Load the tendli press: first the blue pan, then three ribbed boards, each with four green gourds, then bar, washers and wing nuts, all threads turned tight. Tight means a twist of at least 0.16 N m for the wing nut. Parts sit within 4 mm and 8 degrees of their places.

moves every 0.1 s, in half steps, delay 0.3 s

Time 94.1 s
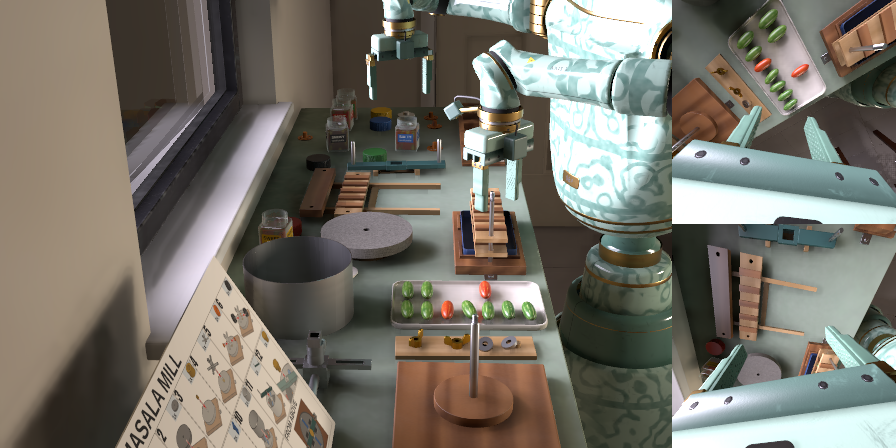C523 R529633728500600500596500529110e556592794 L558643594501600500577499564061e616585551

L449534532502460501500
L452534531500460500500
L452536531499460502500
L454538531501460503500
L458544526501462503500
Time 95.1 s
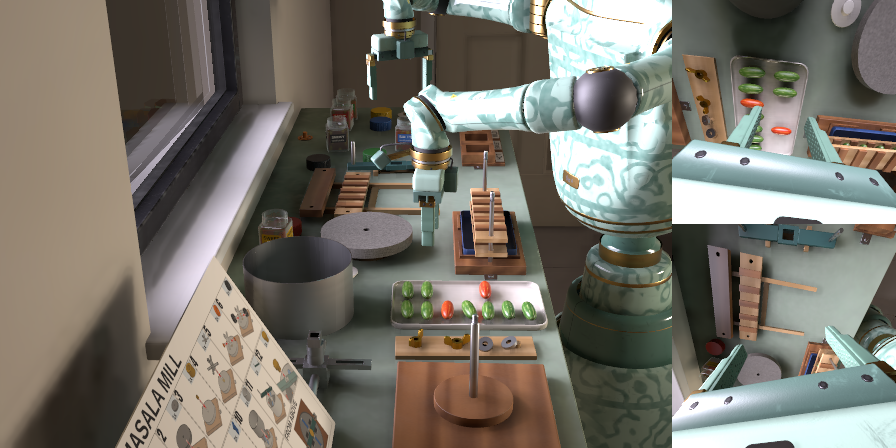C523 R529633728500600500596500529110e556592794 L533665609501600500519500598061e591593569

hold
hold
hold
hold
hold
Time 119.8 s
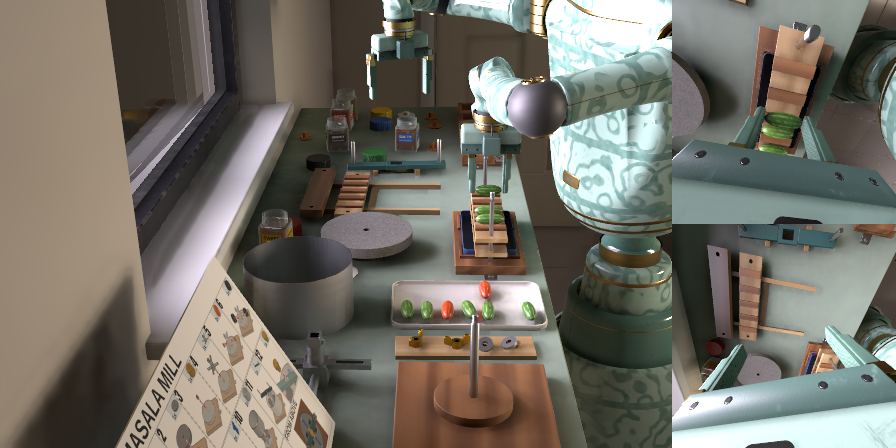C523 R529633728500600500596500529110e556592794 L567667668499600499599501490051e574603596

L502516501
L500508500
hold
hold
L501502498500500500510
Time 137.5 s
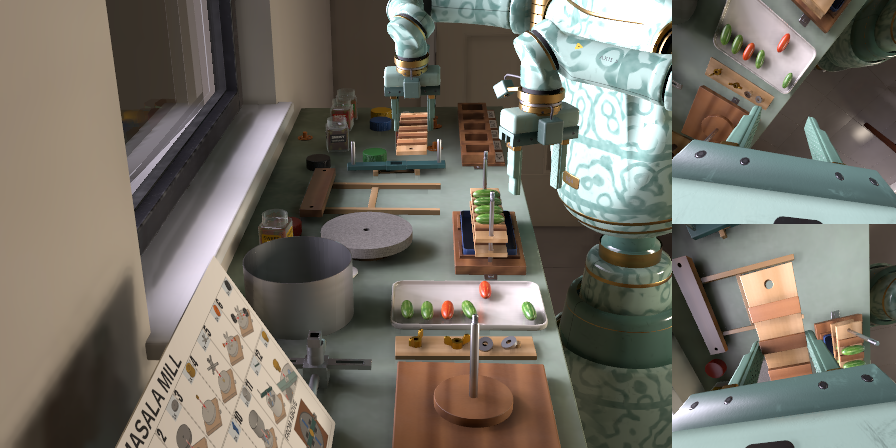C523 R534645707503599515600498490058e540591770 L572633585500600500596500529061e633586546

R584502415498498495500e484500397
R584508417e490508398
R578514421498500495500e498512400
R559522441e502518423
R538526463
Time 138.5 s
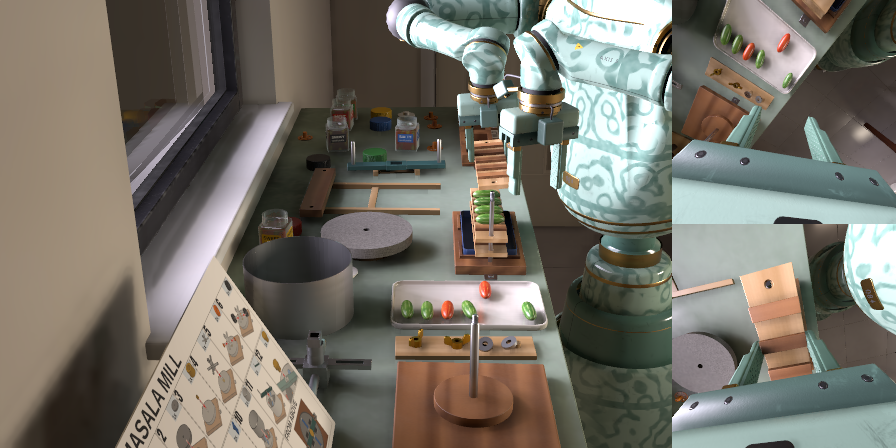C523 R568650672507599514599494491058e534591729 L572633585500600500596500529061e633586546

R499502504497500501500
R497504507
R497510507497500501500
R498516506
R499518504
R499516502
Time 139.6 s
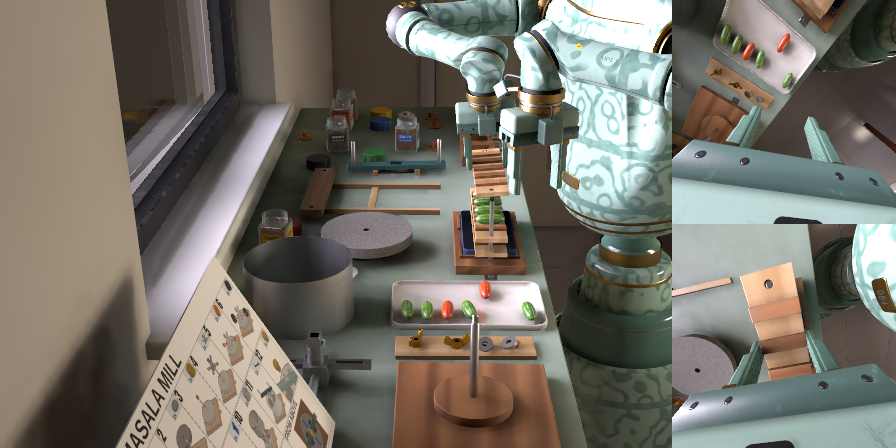C523 R567655673507599513599494491058e533596731 L572633585500600500596500529061e633586546

R500514500
R500516500
R500518500
R500516500
R500510500
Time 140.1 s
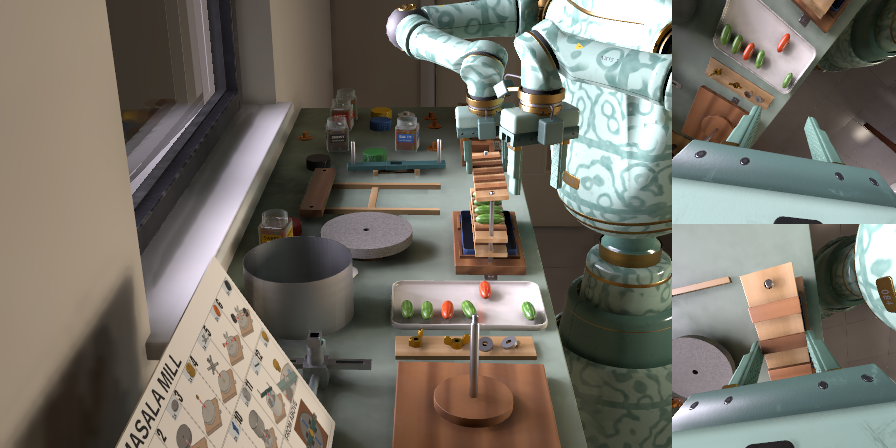C523 R567657673507599513599494491058e533597731 L572633585500600500596500529061e633586546

hold
hold
hold
R500514500500500506500
R500530500499500513500
R502536501500500511500e504524489
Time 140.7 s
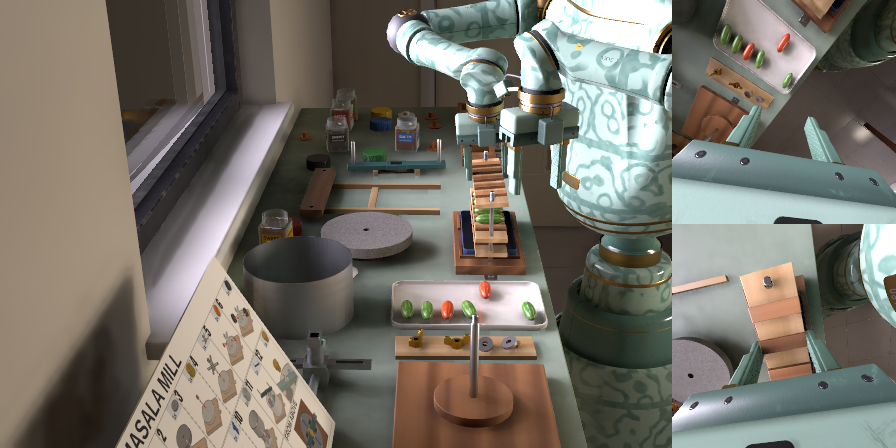C523 R568660673507599512599494491058e534600731 L572633585500600500596500529061e633586546

R502534501500500506500e507532494
R502528501
R502520501
R500510500
hold
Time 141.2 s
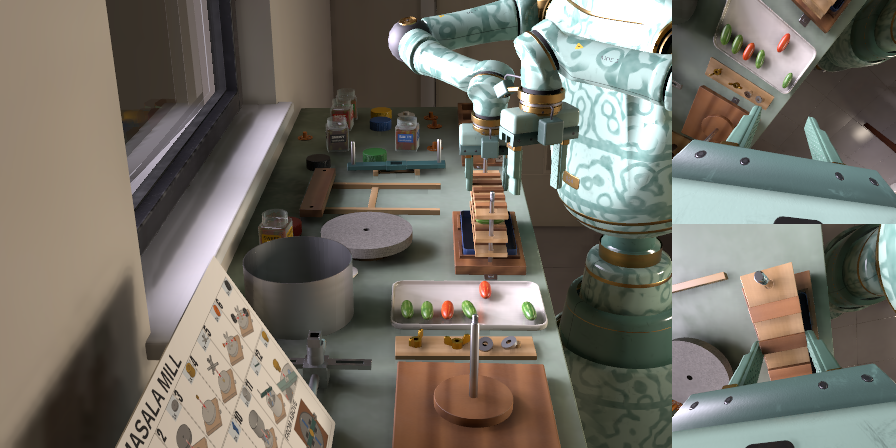C523 R568667673500599513600501491058e534604729 L572633585500600500596500529061e633586546

hold
hold
R500502500500500500513
hold
hold
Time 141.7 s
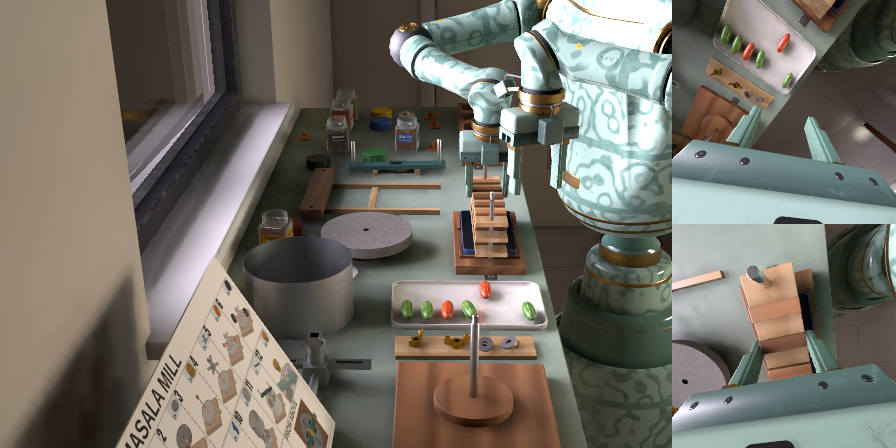C523 R568670673500599513600501491058e535606729 L572633585500600500596500529061e633586546

hold
R502498501
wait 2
R500482500 L493508502500486500500
R500460500 L485518505500470500500
R497432507 L473530509500450500500
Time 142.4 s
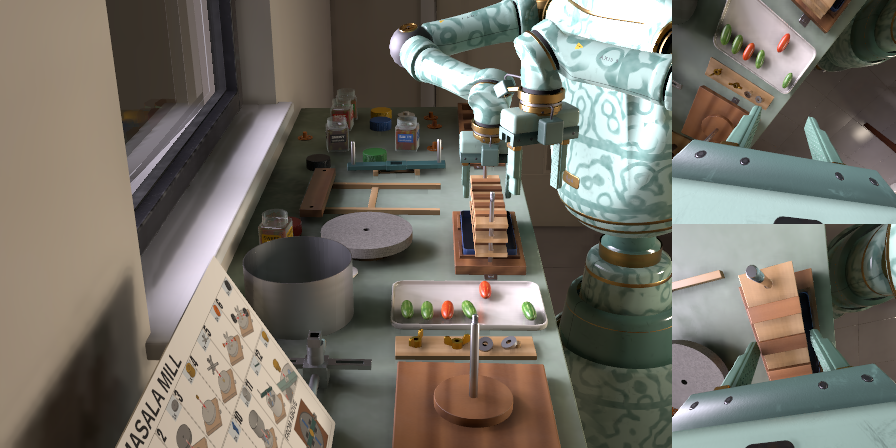C523 R568670673500599513600501491071e535607729 L572633585500600500596500529061e633586546

R489416517500498500500 L464538510500434500500
R472420539498492499500 L459544512500426500500
R454438557496486500500e497468585 L459546512500422500500
R443456575494484500500e505490609 L458546514500422500500
R439466581496486499500e513498616 L458546514502422501500
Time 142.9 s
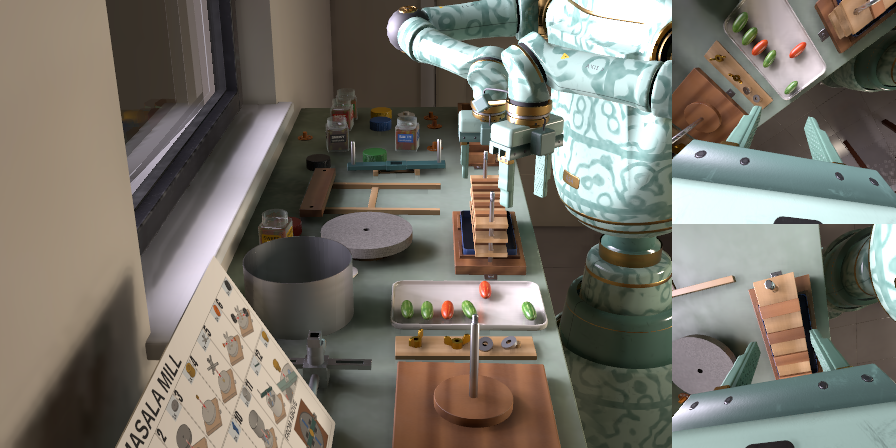C523 R566658674500599513600501492071e533596731 L567639586500600500581500559061e628587547

R439470586496486499500 L461546513502420501500
R439472586496484500500 L464550510500422500500
R441472586496484500500 L469556509500430500500
R441470586496482500500 L471566508502442501500
R443470585496482499500 L479582505501466503500
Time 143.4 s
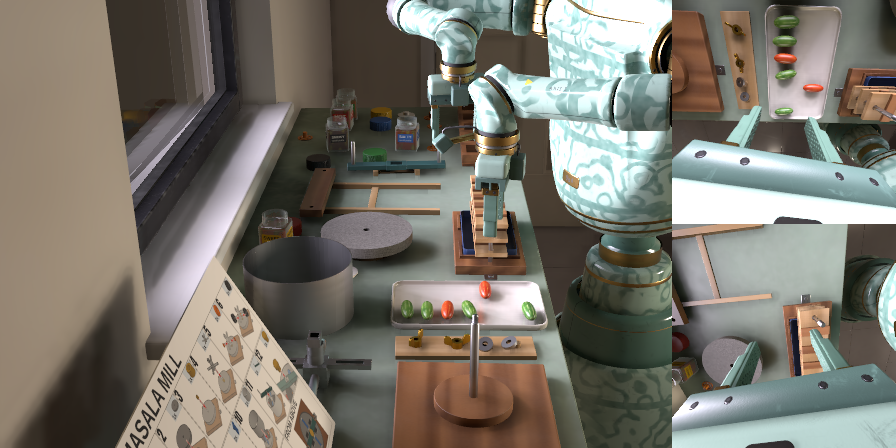C523 R554646690499600508600500503071e536591758 L557651589501600500530500596061e617589551

R443472585496482499500 L489592502499488502500
R445472586496482500500 L495580502
R449474581496484500500 L499558502
R460478564498488499500 L502528501
R473484543498492499500
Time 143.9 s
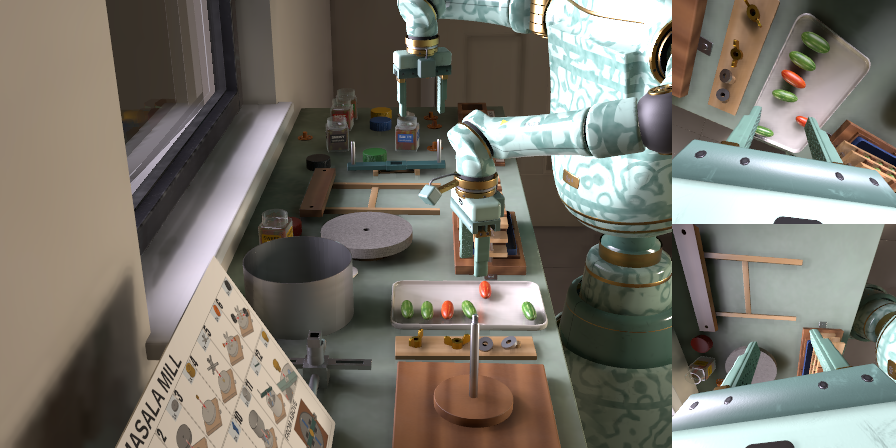C523 R539639712500600503598500518071e548591784 L550669591500600500481500598061e610597554

R486492520
hold
hold
hold
L498514499500506500500
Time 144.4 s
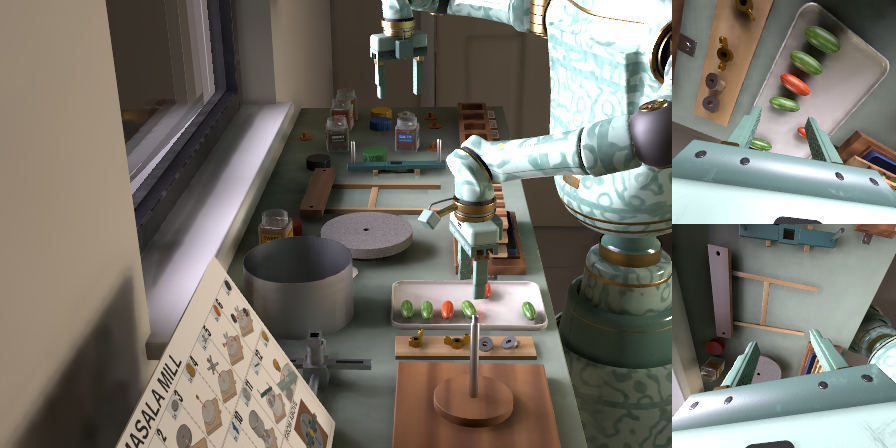C523 R528633729500600499596500530071e556592794 L550679591500600500481500598061e609601555

L496530500500512500500
L497540501500512500500
L497540501
L500534500500502500500
L500524500
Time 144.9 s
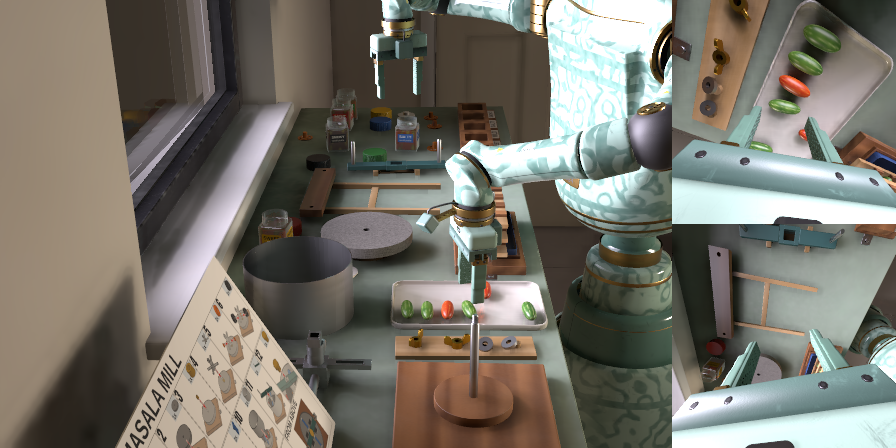C523 R528633729500600500596500529071e556591794 L549681591500600500484500599061e608603556

hold
L502502501
L502500501
L502500501500502500497
hold
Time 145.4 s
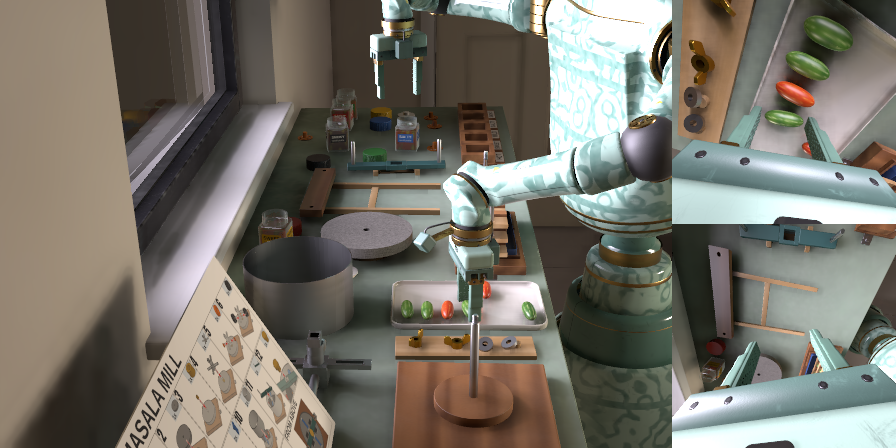C523 R528633729500600500596500529071e556591794 L549690591500600500488500599061e607607557

L500498500500500500497
hold
L500498500500500500497
hold
L500500500500500500497
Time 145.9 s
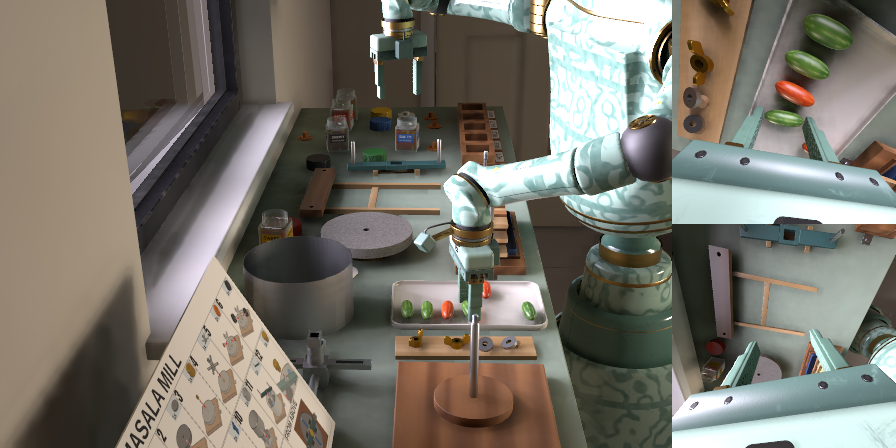C523 R528633729500600500596500529071e556591794 L549690591500600500489500599055e607607557

hold
L502500501
hold
L503500499500500500497
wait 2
L500500500
hold
L500490500
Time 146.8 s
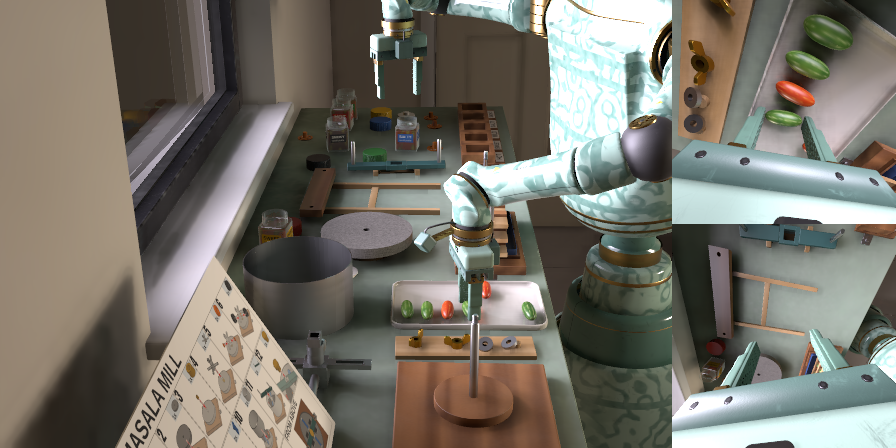C523 R528633729500600500596500529071e556591794 L549690591500600500489500599051e607607557

L500470500
L502440501
L502412501
L502394501
L501386503
L504386512
L509390527
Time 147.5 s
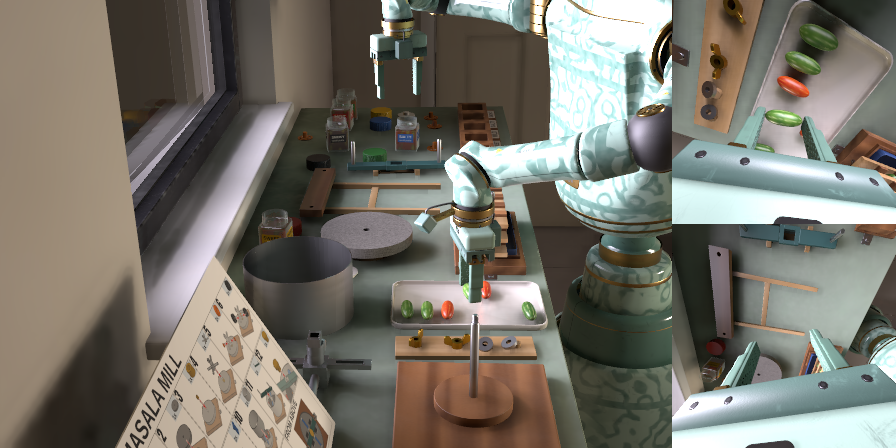C523 R528633729500600500596500529071e556591794 L549679591500600500489500599051e609601555

L513408539500516500500
L515432549500544500500
L517456556500566500500
L519472563498576499500
L521482573498578499500
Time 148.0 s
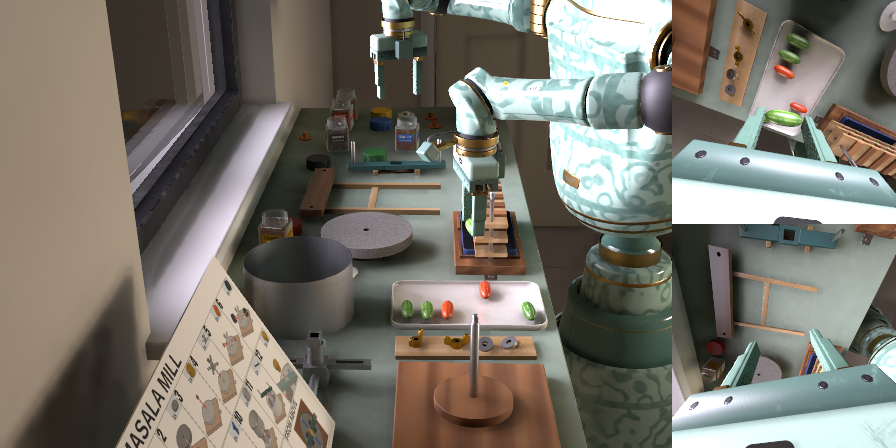C523 R528633729500600500596500529071e556591794 L550651596500600500493500600051e610587554

L523490580500580500500
L525496585500580500500
L527500585500580500500
L525500585500578500500
L525500585500578500500
